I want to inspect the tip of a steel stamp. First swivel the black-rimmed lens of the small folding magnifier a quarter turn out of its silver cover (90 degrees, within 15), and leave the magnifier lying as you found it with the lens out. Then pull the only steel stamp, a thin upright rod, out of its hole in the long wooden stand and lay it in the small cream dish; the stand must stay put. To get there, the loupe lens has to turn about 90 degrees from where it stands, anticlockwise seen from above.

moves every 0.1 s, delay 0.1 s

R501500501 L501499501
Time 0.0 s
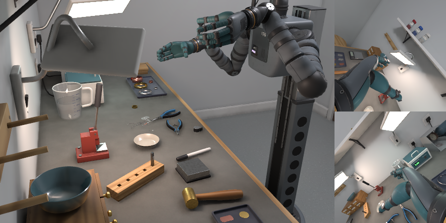C524 R504593604472517406404497528096t515488623i521606624m504606625r487607622l472604602e584629673 L522544496401514509507490599096t515512623i521394624m504394625r487393622l472396602e603584485

Rm500498500
Ri498500500m500481499r500489501l500498501 L501500501
Ri496500500m500456485r500458494l502476507
Ri495500500m502445462r502437467l506446496
Rm502459456r503450448l507439468
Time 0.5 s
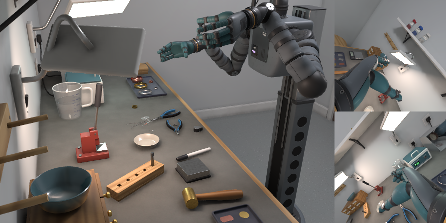C524 R504593604472517406404497528076t515488623i517605624m505552599r488550602l476562605e584629673 L522544496401515509508490599096t515512623i521394624m504394625r487393622l472396602e603584485

Ri498500500m502483469r502477457l505462455
Rl501489465
Rm500499494l500500486
Ri500499500m500500496r500501495l500501494
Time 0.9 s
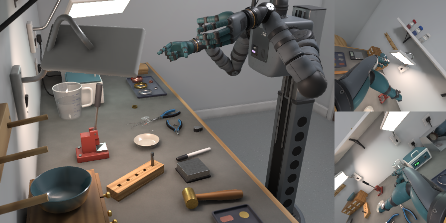C524 R504593604472517406404497528072t515488623i515605624m506544577r490539570l478538563e584629673 L522544496401515509508490599096t515512623i521394624m504394625r487393622l472396602e603584485

R499502495503499499500t500506501i500494501m500500497
R495506485508496498500t500511501i500489501
R493511476514494496500t500512501i500486501
R492515469518493495500t500513500i500486500
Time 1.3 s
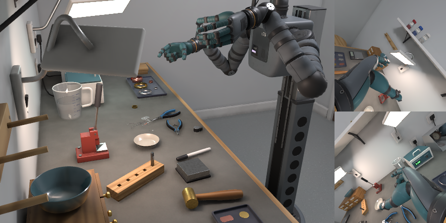C524 R502596597478530407403498522056t515498624i516594625m506544575r490540566l478539560e574627672 L522544496401515509507490599096t515512623i521394624m504394625r487393622l472396602e603584485

R494517465520492494500t500513500i500487500
R497519464521491494500t500513500i500487500
R501520464520491494500t500513500i500487500
R504520465520492494500t500511500i500488500
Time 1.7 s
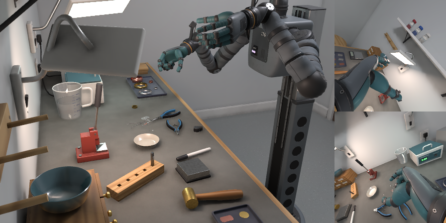C524 R501606582493558419400502510031t515514624i516577625m506544575r490540566l478539560e554622663 L522544496401515509507490599096t515512623i521394624m504394625r487393622l472396602e603584485

R508521466520492495500t500509500i500489500
R511522467520491495500t500509500i500496500
R514523468521491494500t500505500i499498500
R516524470521492494500t500506499i500492498m500500499r500500499l501500499
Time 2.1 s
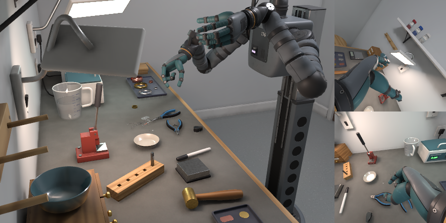C524 R506618566511583445401511497016t515525624i515568625m506544574r490540566l478539560e542618647 L522544496401515509507490599096t515512623i521394624m504394625r487393622l472396602e603584485

R518525473520492494500t500501500i500498500m500500499r500500499
R520526475520491494500t500503499i500497499
R522528477520491494500t501513497i502490497m500500498r500500498l500500498e487482471
R523529479520492494500t500501500i500501500m500500501r500500501l500500501e484475475
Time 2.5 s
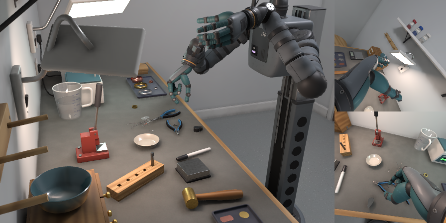C524 R515630556523593471403521490008t515530623i516562624m506544573r490540565l479539559e537612632 L522544496401514509507490599096t515512623i521394624m504394625r487393622l472396602e603584485

R521528484518493495500t500505499i500496499m501500500r501500500l500501500e487475475
R519527488517493495500t499494502i498507502m500500502r500500501l500500501e492479476
R515523493514494496500e496483479
R511518496510495497500e498487484
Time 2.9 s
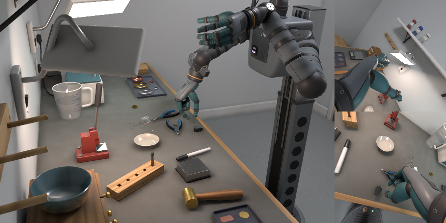C524 R523642551532595499406531487009t515529624i515564625m506544574r490540566l479539559e533602622 L522544496401515509507490599096t515512623i521394624m504394625r487393622l472396602e603584485

R507511498506497498500e499492490
hold
hold
hold
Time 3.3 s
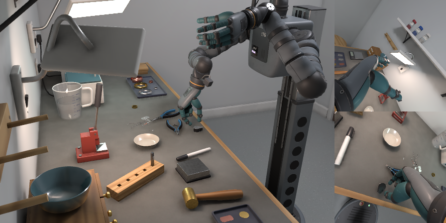C524 R524645551533594505407534487012t515528625i515565625m506544575r490540566l478539559e533600619 L522544496401514509508490599096t515512623i521394624m504394625r487393622l472396602e603584485

hold
hold
R501500502
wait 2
R501500500500501500500
R502502496500505500500
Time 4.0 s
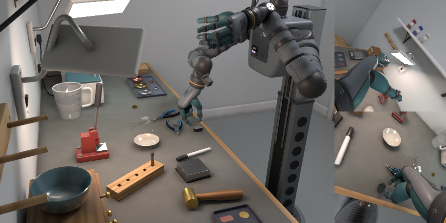C524 R524645551533594505407534487012t515528625i515565625m506544575r490540566l478539559e533600619 L522544496401515509508490599096t515512623i521394624m504394625r487393622l472396602e603584485

R503505493500508499500
R503507495500506499500
R503508499
R503507502
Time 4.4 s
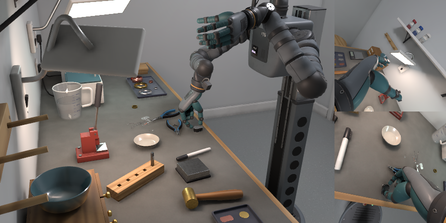C524 R525648548535594502406535495012t515528625i515565625m506544575r490540566l478539559e534602616 L522545496401515509507490599096t515512623i521394624m504394625r487393622l472396602e603584485

R502506502
R501505502
R502505502
R502506502t501502500
